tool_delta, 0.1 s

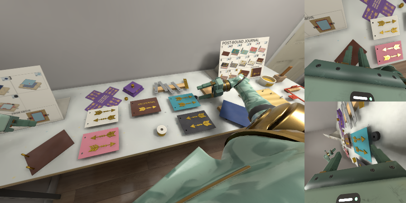R 295 460 499, -92 40 1, 40 91 9, 90. L -478 367 226, 8 88 47, 98 0 -17, 19. Base. Head -34 47. Camera 538, 0 73 68, 100 0 0

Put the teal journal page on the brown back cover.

R493506515494500499500 L500500500 B500500500
